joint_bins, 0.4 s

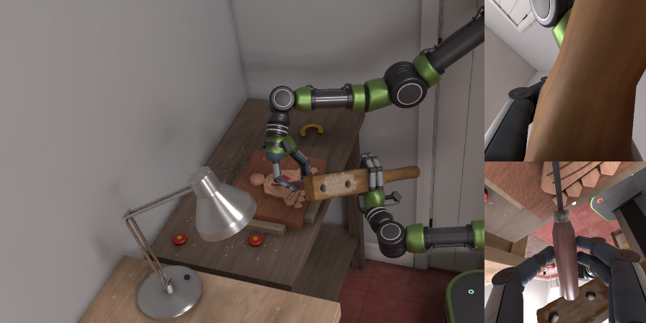R joints -10 48 50 46 -78 157, 688 30 134, -38 39 -84, -72 -69 0, 22, tips 0 -19 145, 12 20 145, -12 20 146. L joints -3 -2 87 100 -65 -117, 500 4 193, 9 -71 70, 50 -58 -65, 0, tips 0 1 142, 12 -2 144, -12 -7 142. Torso joints 607. Base. Camera 516 1301 1275, 19 -76 -63, -98 -11 -16

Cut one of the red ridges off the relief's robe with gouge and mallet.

128 127 130 128 127 129 14 128 128 128 128 128 128 128 128 128 126 111 145 147 155 94 0 128 128 128 128 128 128 128 128 128 128 128 128 128
